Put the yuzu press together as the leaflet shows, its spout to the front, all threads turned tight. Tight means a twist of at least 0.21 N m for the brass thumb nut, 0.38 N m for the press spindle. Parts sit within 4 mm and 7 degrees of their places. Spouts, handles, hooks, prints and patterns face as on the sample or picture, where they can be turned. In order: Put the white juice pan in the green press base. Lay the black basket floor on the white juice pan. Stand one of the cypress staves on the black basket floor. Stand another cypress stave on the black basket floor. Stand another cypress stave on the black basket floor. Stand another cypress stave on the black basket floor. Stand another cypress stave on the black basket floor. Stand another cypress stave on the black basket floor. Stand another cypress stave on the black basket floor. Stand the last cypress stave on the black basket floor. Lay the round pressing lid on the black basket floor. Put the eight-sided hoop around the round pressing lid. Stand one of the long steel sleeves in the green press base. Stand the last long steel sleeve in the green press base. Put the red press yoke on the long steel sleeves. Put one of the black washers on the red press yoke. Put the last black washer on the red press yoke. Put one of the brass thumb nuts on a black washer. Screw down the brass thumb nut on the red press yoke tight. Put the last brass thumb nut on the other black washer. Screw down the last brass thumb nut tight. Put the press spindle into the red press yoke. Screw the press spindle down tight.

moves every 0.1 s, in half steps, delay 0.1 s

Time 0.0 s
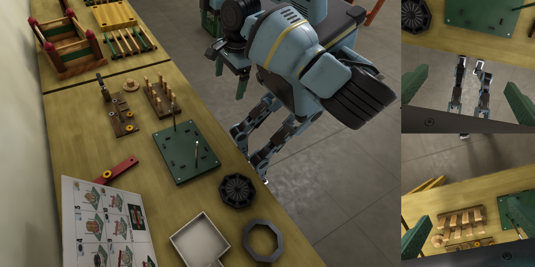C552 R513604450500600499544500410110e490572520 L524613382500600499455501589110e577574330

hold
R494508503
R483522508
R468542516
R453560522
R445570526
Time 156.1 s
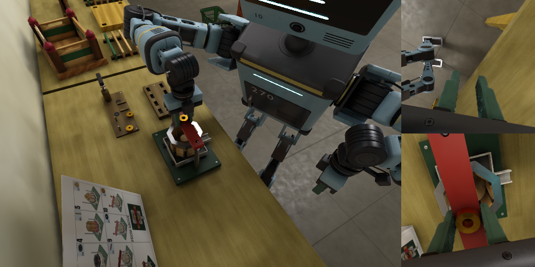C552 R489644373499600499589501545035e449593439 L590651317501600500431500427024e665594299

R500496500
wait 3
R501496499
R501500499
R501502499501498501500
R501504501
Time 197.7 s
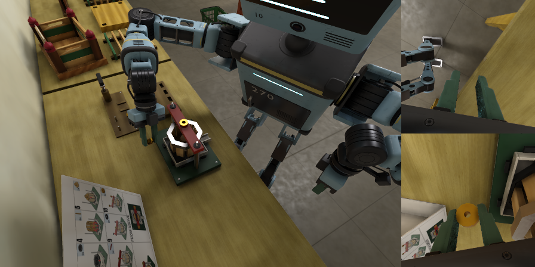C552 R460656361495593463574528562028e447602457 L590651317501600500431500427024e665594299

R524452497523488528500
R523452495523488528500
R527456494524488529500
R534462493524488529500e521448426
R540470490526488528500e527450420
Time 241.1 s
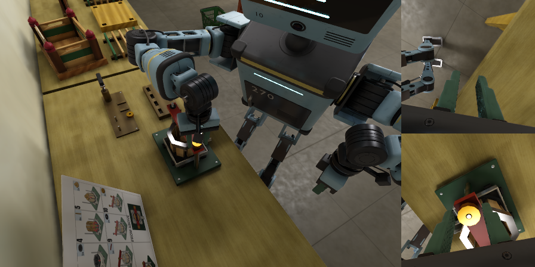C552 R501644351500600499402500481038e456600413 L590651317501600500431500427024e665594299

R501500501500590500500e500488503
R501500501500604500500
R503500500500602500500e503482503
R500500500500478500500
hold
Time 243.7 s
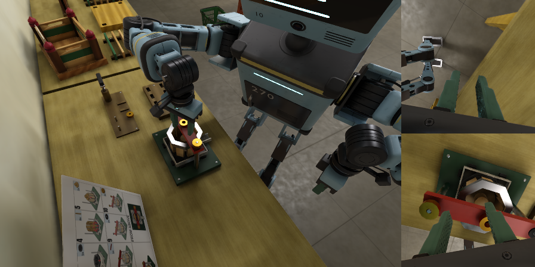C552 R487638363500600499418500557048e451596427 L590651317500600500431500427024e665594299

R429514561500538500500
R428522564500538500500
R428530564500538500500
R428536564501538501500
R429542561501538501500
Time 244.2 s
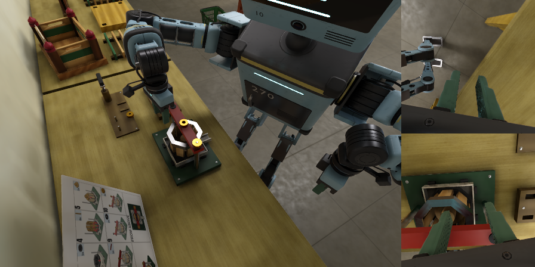C552 R466645381500600499446501584048e447603456 L590651317500600500431500427024e665594299

R429546561500538500500
R429548561500538500500e511518577
R427548563500538500500
R427546563500538500500
R428548564500538500500
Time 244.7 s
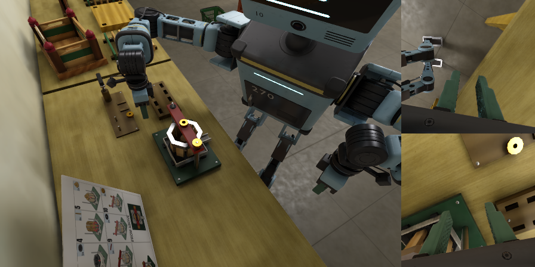C552 R448656397500600499476501597048e450608472 L590651317500600500431500427024e665594299

R429548561500538500500
R429546561500538500500
R434544559501536501500
R443542550501532501500
R462542533500520500500
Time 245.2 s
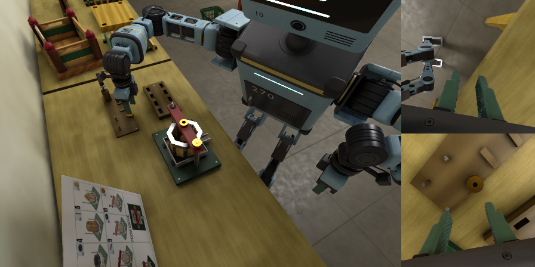C552 R428670414500600499514501599048e456613487 L590651317500600500431500427024e665594299

R482538516500510500500
R494522505
R499508501
hold
hold
R500512500
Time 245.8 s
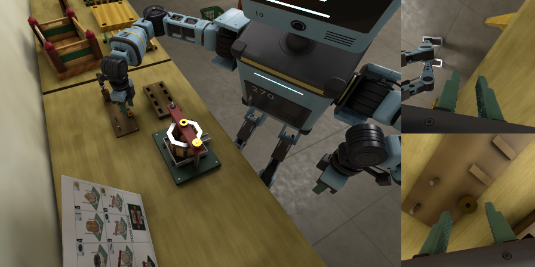C552 R426675417500600499518501598048e456614488 L590651317501600500431500427024e665594299

R499524499
R499532499
R500532500
R500526500
R500518500
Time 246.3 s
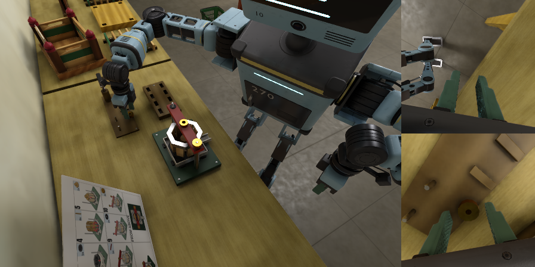C552 R426682416500600499518501598048e456615487 L590651317501600500431500427024e665594299

hold
hold
R501500499
R500500500499500501460
R500500500500500500460
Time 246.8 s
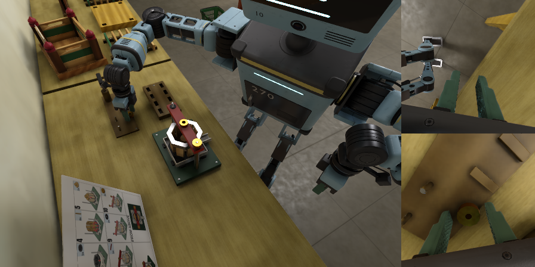C552 R426684416500600499518502598043e456615487 L590651317501600500431500427024e665594299

R500500500500500500460
R500500500500500500471
R500500500
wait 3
R504480499500496500500
R512460495500490500500
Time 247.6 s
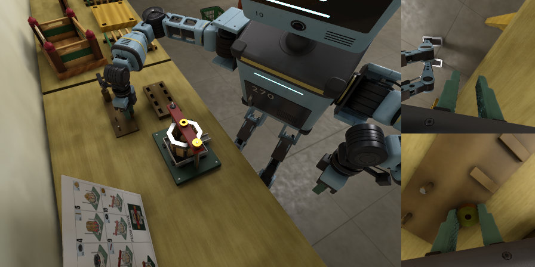C552 R426684416500600499518501598028e456615487 L590651317501600500431500427024e665594299

R527448488500482500500
R543444482500472500500
R550442478500464500500
R553442478500462500500
R553444478500464500500
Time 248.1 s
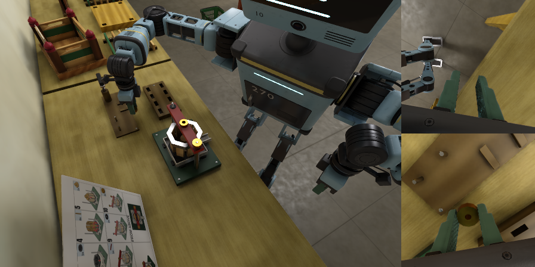C552 R436669412499600499494501600028e456613487 L590651317501600500431500427024e665594299

R553444478500464500500
R553442478501462499500e492482483 Le500502500
R553442478501462499500
R552442476500464500500
R555444476500462500500
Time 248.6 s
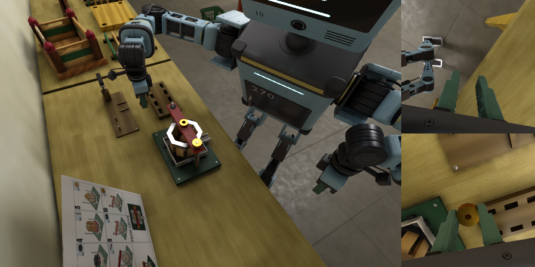C552 R450654406499600499460501592028e453609482 L590651317501600500431500427024e665594299

R555442476500462500500
R553444478500464500500
R553452478501464499500
R553462478501462499500
R553472478500462500500e491480464
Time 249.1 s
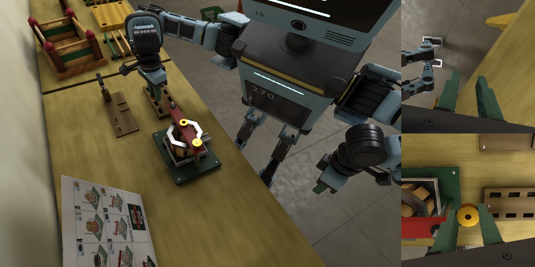C552 R465639400499600499431500572028e450604472 L590651317501600500431500427024e665594299

R552480479499464499500e494480464
R547486480499468499500e496482463
R539494483500474500500
R526510490500482500500
R513524496
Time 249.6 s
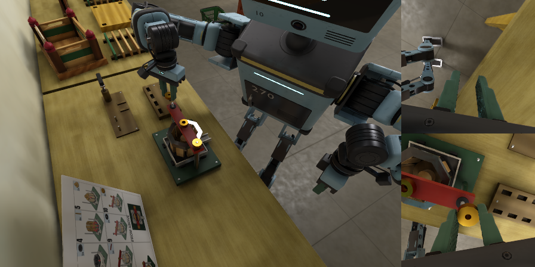C552 R477636395499600499413500549028e449601464 L590651317501600500431500427024e665594299

R504518499500498500500
R500506500
hold
hold
R500502500
R500506500
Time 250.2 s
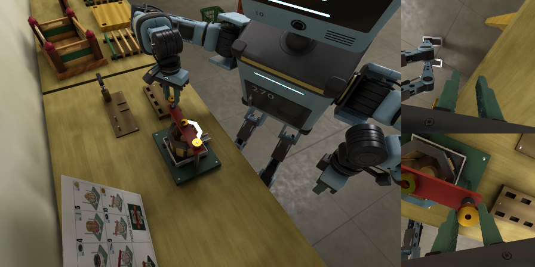C552 R478639394499600499412500547028e449601464 L590651317501600500431500427024e665594299

R500508500
R499508499
R500510500
R500510500
R500510500
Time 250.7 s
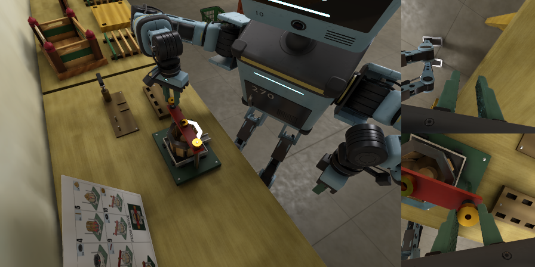C552 R478641394499600499412500547028e448603464 L590651317501600500431500427024e665594299

R500510500
R500510500
R500508500
R500506500500500497500
hold
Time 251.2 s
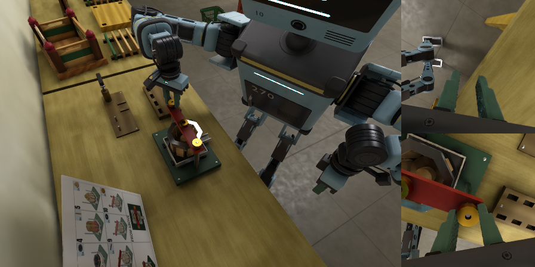C552 R478643394499600499412500547028e448603465 L590651317501600500431500427024e665594299

hold
hold
R501504499500514500500
R501504499500534500500
R501504499499562499500
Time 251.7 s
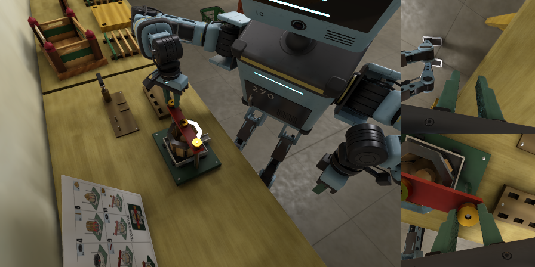C552 R478643394499600499416500554028e448603465 L590651317501600500431500427024e665594299

R501504499499584499500e503494503
R501504499500596500500
R501504499500598497500
R501504499499598499500
R501504499500592500500e500496503
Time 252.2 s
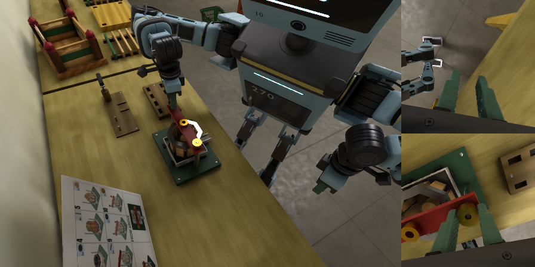C552 R478643394500600499479501598028e449603465 L590651317501600500431500427024e665594299

R501504499499558499500
R501504499499522499500
hold
hold
R501504499500516500500
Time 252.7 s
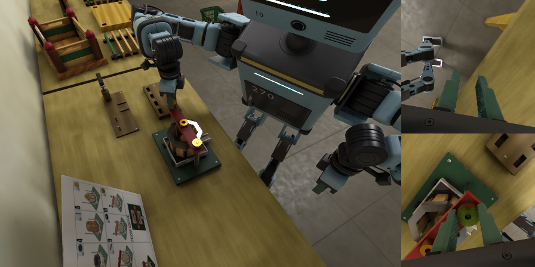C552 R478643394500600499514501599028e449602465 L590651317501600500431500427024e665594299

R501504499500536500500
R501504499499568499500
R501504499499596499500e503492503
R501504499499608499500
R501504499499612499500
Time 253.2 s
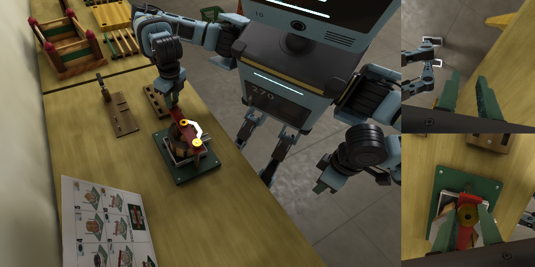C552 R478643394499600499565501576028e449601465 L590651317501600500431500427024e665594299

R501504499499612499500
R501504499499612499500e503492500
R501504499499612499500
R501504499499612499500
R501504499499614499500
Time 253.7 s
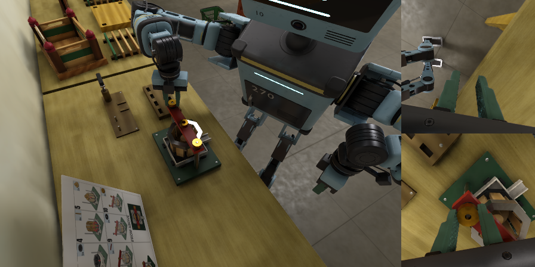C552 R478643394500600499597500474028e449600466 L590651317501600500431500427024e665594299

R501504499499612499500e503494500
R501504499499612499500
R501504499499612499500
R501504499499612499500e503492500
R501502499499612499500
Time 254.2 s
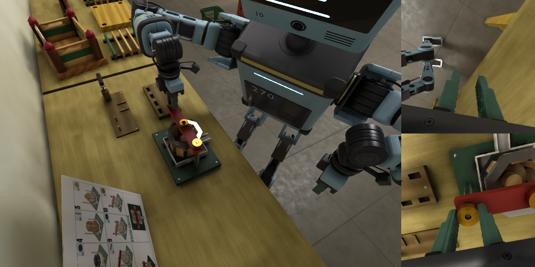C552 R478643394499600499528499404028e449598466 L590651317500600500431500427024e665594299

R501502499499612499500
R501504499499602499512
R501504499499550499500
R500504500500492500500
R500500500500440500500e500498503
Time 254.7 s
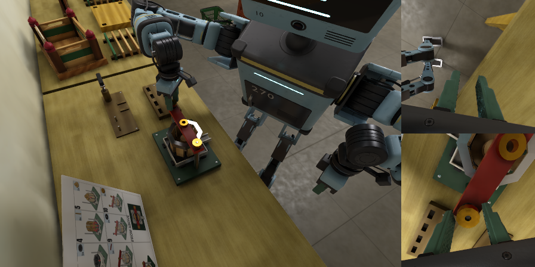C552 R478644394500600499470499405040e449598466 L590651317501600500431500427024e665594299

R500500500500410500500
R500500500500398500500
R500500500500394500500
R500500500500394500500e500502500
R500500500500394500500
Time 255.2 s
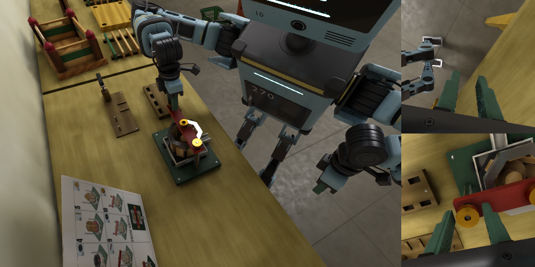C552 R478644394500600499557499418040e449599466 L590651317501600500431500427024e665594299

R500500500500394500500
R500500500500394500500
R500500500500394500500e500500500
R500500500500396500500
R500500500500396500500
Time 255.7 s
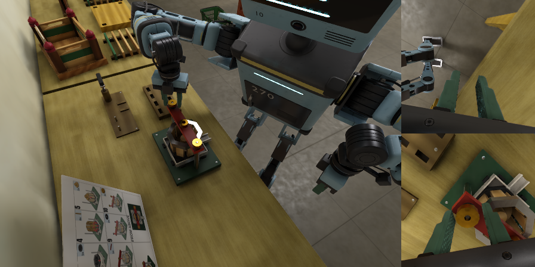C552 R478644394500600499600500492040e449600466 L590651317500600500431500427024e665594299

R500500500500394500500
R499500499500394500500e499504501
R499500499499394501500
R500500500499394501500
R500500500500394500500e500500500
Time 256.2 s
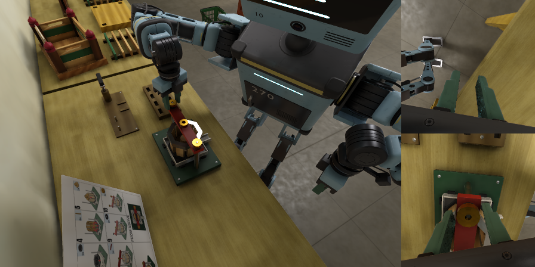C552 R478644394500600498562501579040e449602465 L590651317500600500431500427024e665594299

R500500500501394501500
R500500500500394500500
R501500501500394500500
R500500500500396500500e499502501
R500500500499394501500
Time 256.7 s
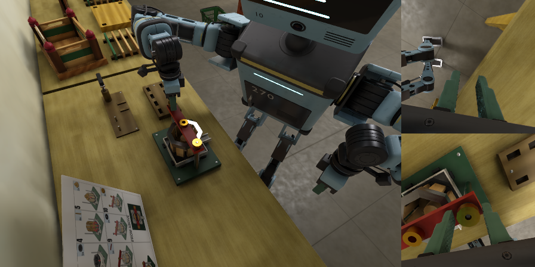C552 R478644394500600499460501592040e449603465 L590651317501600500431500427024e665594299

R500500500499394501500
R500502500500394500500
R500500500500394500500e501502499
R500500500501394501500
R500498500500402500500
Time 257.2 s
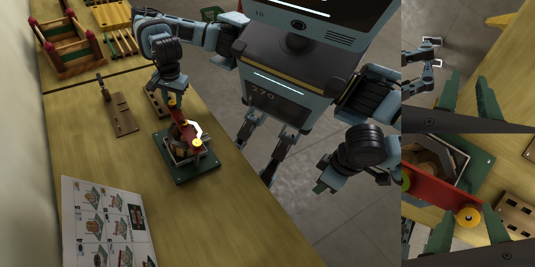C552 R478644394500600499402500518040e448604465 L590651317501600500431500427024e665594299

R500500500500438500500
R500502500500478500500
R500500500
hold
R500500500500504500460
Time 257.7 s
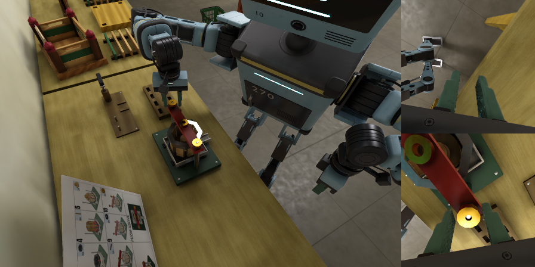C552 R478644394500600499400500490040e448605464 L590651317501600500431500427024e665594299

R500500500500516500500
R500500500500534500500e503492500
R500500500500564500500
R500500500500590500500
R500500500500602500500
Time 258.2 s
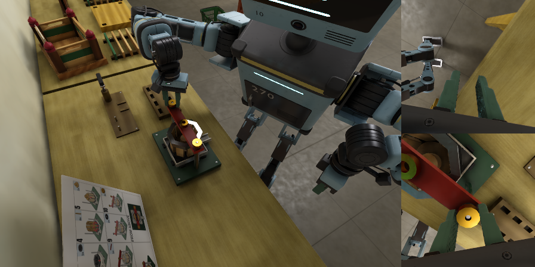C552 R478644394500600499406500535030e448604465 L590651317501600500431500427024e665594299

R501500501500606500500e501494504
R503500500500606500500
R503500500500606500500
R503500500499606499500e503492503
R503500500499606499500
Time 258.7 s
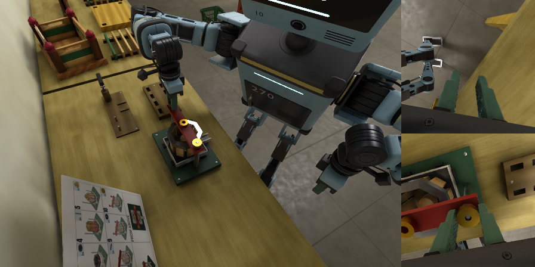C552 R478644394500600499477501597030e449602465 L590651317501600500431500427024e665594299

R503500500499604499500
R501500499499604499500
R501500499499606499500e503492500
R501500499499606499500
R501500499499606499500
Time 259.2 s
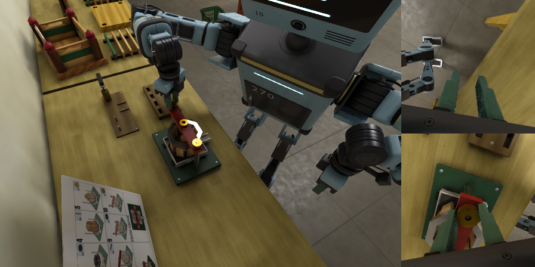C552 R478644395500600499567501574030e449601465 L590651317501600500431500427024e665594299

R501500499500606500500
R501500499500606500500e501492501
R501500499500606500500
R501500499500606500500
R501498499499606499500
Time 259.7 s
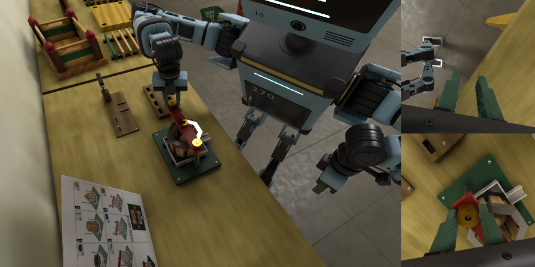C552 R478644395500600499600500495030e449600466 L590651317501600500431500427024e665594299

R501498499500606500500e501490501
R501498499500606500500
R500498497499604499500
R500498497500604500500
R499498499500606500500e501496501
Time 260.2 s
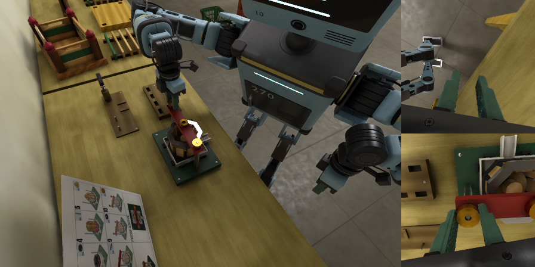C552 R478644394500600500543500410030e449599466 L590651317501600500431500427024e665594299

R500498500499606501500
R500498500499606501500
R500498500500596500510e501490504
R500500500500548500500
R500500500500492500500
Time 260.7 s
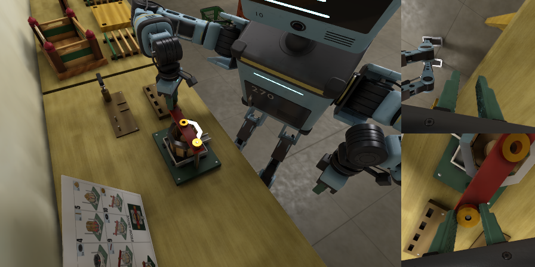C552 R478644394500600499464499407040e450597466 L590651317500600500431500427024e665594299

R500502500499458499500
R500500500499444499500
R500500500500440500500
R500500500500444500500
R500500500500466500500
